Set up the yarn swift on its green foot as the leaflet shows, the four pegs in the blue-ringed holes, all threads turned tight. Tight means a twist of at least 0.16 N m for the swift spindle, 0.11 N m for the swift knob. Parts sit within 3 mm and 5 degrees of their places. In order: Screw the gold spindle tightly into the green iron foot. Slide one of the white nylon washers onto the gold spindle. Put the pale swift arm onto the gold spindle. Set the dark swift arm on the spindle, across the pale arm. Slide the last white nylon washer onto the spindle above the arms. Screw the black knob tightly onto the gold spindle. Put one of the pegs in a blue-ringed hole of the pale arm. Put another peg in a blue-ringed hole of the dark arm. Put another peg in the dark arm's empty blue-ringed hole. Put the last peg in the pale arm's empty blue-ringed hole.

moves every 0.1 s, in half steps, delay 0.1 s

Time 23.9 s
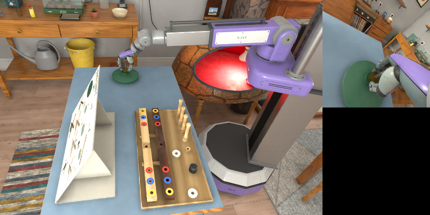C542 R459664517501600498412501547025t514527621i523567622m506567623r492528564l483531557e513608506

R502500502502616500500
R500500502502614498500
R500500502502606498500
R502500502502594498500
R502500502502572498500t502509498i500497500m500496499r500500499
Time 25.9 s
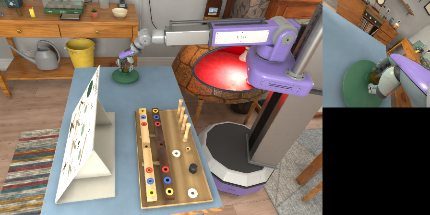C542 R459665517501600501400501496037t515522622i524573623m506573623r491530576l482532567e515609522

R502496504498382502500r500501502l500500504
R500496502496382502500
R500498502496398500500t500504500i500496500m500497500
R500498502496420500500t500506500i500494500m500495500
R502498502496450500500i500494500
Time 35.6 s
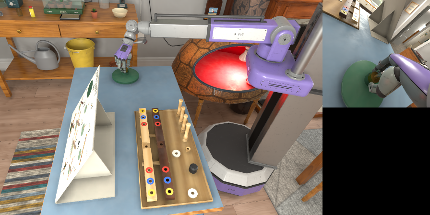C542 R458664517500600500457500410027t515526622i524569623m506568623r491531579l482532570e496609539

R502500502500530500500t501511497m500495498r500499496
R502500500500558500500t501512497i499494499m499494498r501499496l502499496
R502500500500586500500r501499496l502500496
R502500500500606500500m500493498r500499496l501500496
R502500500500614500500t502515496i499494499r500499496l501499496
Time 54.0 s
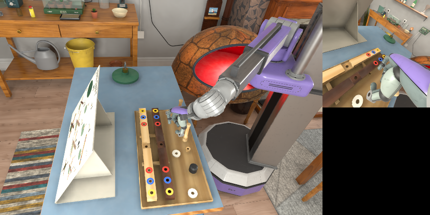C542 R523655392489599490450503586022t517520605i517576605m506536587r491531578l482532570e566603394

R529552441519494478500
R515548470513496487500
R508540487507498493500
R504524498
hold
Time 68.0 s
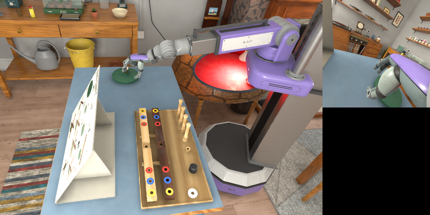C542 R471648477461591486412468534047t515515622i524578623m506577623r491531578l482532570e545608482

R533502385498482502500t500497500m500498500
R535502383498482502500t500501499i499495500m500495499r500499497l501500498
R533504385498482500500t500498500i500498500m500499500r500500499l501500501
R535504385500482500500t500504500r499500500
R533504385500484500500t500502500i500499500m500501500r500500501l500500501
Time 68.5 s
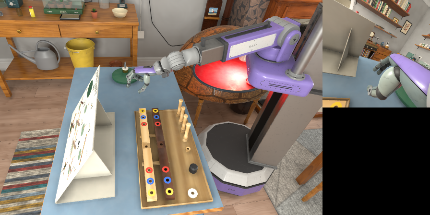C542 R478648448462590480408466521041t515517622i524574623m506573623r491531577l482532569e551609464

R535504383500482498500t500507499i500496500m500497500r500499497l501500498
R533506385501482494500t500502500i500501500m500501500r500500499l500501501
R533508385505482489500i500502500
R533508385510482483500r500501501
R531508385515482477500
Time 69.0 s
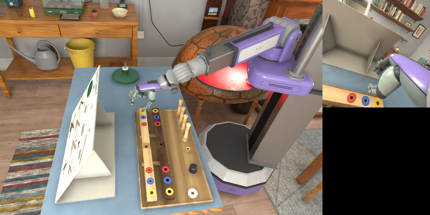C542 R486650419470593477405471507038t515521622i524574623m506574623r491531578l481532570e553608442

R528508388519482472500
R525512398522484468500
R522514408524486468500
R521516424523488472500
R517522441519490476500
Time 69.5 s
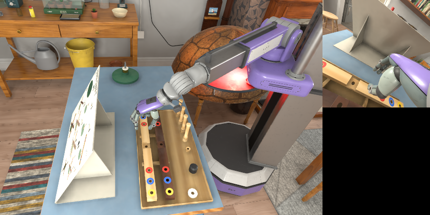C542 R492653393496600492401495491039t515521622i524575623m506575623r491532578l481533571e545602417

R512526463514492483500
R506530483507496491500
R505524494
R504514500
R504504502500500500500
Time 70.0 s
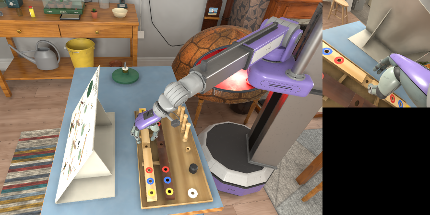C542 R494660387506600501401506486039t515521622i524575623m506575623r491532578l481533571e541604410

hold
hold
R504516500
R504534500
R504544500
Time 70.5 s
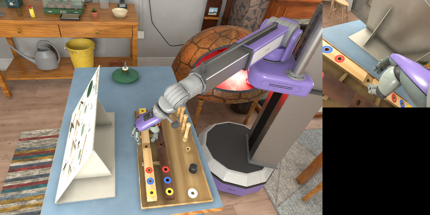C542 R495663387507600501401507486039t515521622i524575623m506575623r491532578l481533571e542607410

R504544500t500502500i500498500m500498500
R506536503t500506500i500494500m500495500
R504524502
R504514500t500505500i500494500m500495500
Rt500499500i500494500m500495500
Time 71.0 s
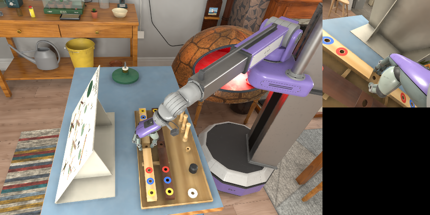C542 R495671387507600501401507486030t515525622i524570623m506570623r491532578l481533571e542614410

Ri500499500m500498500
Rt501509498i499495499m500497499r500499498l501500499
Rt502520494i499492498m500494497r500499496l501499496
Rt502526491i499489497m500490496l502499496
Ri499489497r500499496l502499496
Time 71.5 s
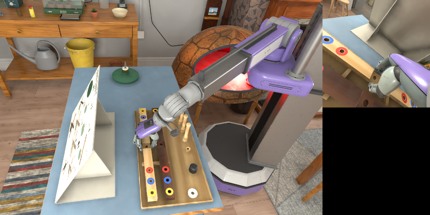C542 R495671387507600501401507486027t515526622i524568623m506568622r491531576l482532567e542614410

Ri498488498r500499496l502500496
Ri498487497m499489496r500499496l501499496
R502492502r500499496l501499496
R502480502r500499496l501499496
R501466506500498500500
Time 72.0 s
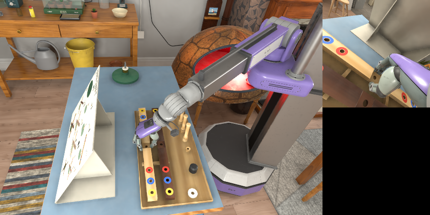C542 R495670387507600501401507486027t515526622i524568623m506568622r492529571l484530561e542613410

R498454516500496500500t503523492r500499496l500500497
R490448539500494500500
R482450568500490500500r500500496
R474458594500486500500r500500496l500501499
R472464606500484500500
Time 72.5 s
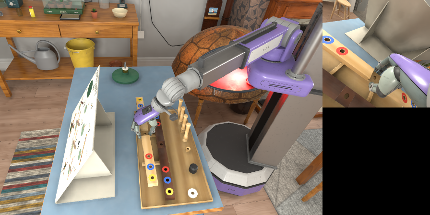C542 R492658399507600501402507479027t515526622i524568623m506568622r492529566l483531558e539603423

R470468609500484500500
R470472609500486500500
R470474609500486500500
R470476609500486500500
R470476611500484500500
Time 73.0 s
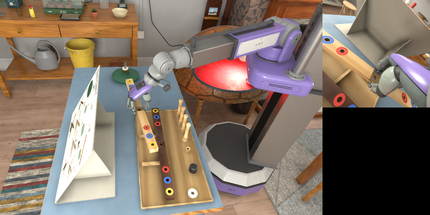C542 R484652427506600502406507467027t515526622i524568623m506568622r492529565l483531557e533597449

R470478611500484500500
R470478611500484500500
R470480609500486500500
R468482611502486500500
R467482613502486500500
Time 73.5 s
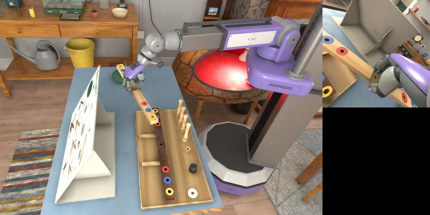C542 R476647454506600503411507454027t515526622i524568623m506568622r492529565l483531557e525593475

R470484611500484500500
R470484611500484500500
R470486611500486500500
R468486611500486500500
R469488613500486500500
